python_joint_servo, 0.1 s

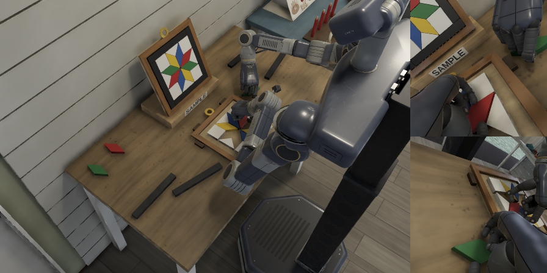R joints 35 52 -65 52 77 -104 -121, 461 -211 7, 0 0 -100, -71 71 0, 28, tips 16 17 107, 16 77 108, 6 43 74, -10 40 66, -21 39 59. L joints 13 26 -82 97 -8 -86 72, 395 -52 20, -1 -5 -100, -100 0 1, 20, tips 17 -22 107, 17 -70 108, 6 -44 65, -10 -42 57, -22 -41 52. Torso joints 628. Base. Camera -108 822 1243, 37 -46 -80, -78 -62 0
right.servo_j([0.603, 0.905, -1.140, 0.913, 1.351, -1.807, -2.116])
right.gripper.move(0.028)
right.move_thumb(0.016, 0.017, 0.107)
right.move_index(0.016, 0.077, 0.108)
right.move_middle(0.006, 0.043, 0.074)
right.move_ring(-0.010, 0.040, 0.066)
right.move_little(-0.021, 0.039, 0.059)
left.servo_j([0.222, 0.460, -1.429, 1.692, -0.134, -1.493, 1.261])
left.gripper.move(0.020)
left.move_thumb(0.017, -0.022, 0.107)
left.move_index(0.017, -0.070, 0.108)
left.move_middle(0.006, -0.044, 0.065)
left.move_ring(-0.010, -0.042, 0.057)
left.move_little(-0.022, -0.041, 0.052)
torso.move(0.628)
base.move(0.000, 0.000, 0.000)

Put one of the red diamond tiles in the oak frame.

right.gripper.move(0.023)
right.move_thumb(0.017, 0.022, 0.107)
right.move_index(0.017, 0.072, 0.108)
right.move_ring(-0.010, 0.040, 0.065)
right.move_little(-0.021, 0.039, 0.060)
left.servo_j([0.221, 0.462, -1.427, 1.692, -0.133, -1.494, 1.261])
left.gripper.move(0.017)
left.move_thumb(0.016, -0.023, 0.106)
left.move_index(0.017, -0.067, 0.107)
left.move_little(-0.021, -0.040, 0.052)
